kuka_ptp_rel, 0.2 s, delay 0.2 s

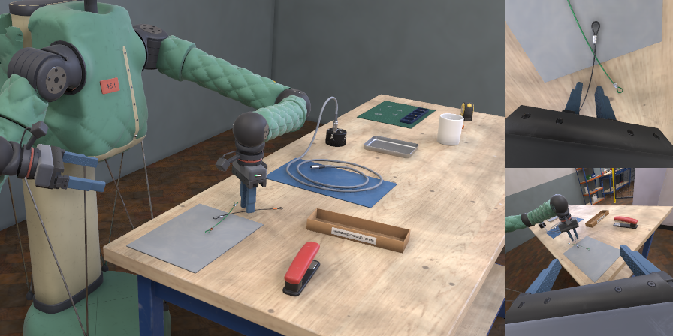R joints -4 40 46 125 -75 84 -29, 535 -539 199, 63 72 -29, 74 -67 -5, 110. L joints 74 12 -78 96 -105 100 -45, 704 -169 20, 0 0 -100, -80 60 0, 24. Torso joints 589. Camera 1392 -1455 720, -43 82 -38, 88 48 4

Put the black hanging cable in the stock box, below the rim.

R: PTP_REL {A1 0.02, A2 0.01, A3 -0.04, A4 -0.06, A5 0.00, A6 0.00, A7 -0.03}
L: PTP_REL {A1 0.01, A2 -0.03, A3 -0.02, A4 -0.06, A5 0.01, A6 0.00, A7 -0.02}
